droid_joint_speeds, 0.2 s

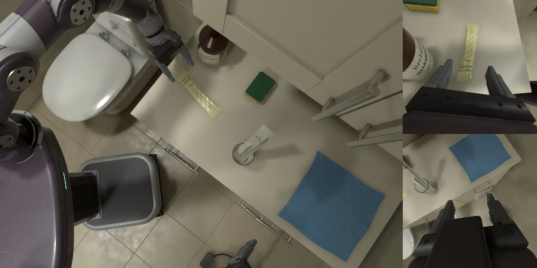R joints 6 37 4 102 -104 -17 79, 599 -180 258, 55 23 -80, 41 -91 2, 72. L joints 45 62 18 73 55 52 35, 466 385 78, 36 -55 -75, -83 -56 2, 72. Torso joints 846. Camera 493 52 954, 1 13 -99, 99 -14 0

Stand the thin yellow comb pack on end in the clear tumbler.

[-0.01, 0.01, -0.01, -0.01, -0.02, 0.00, 0.02, 0.24, 0.00, 0.03, -0.01, -0.03, -0.01, 0.01, 0.01, 0.23, 0.000]
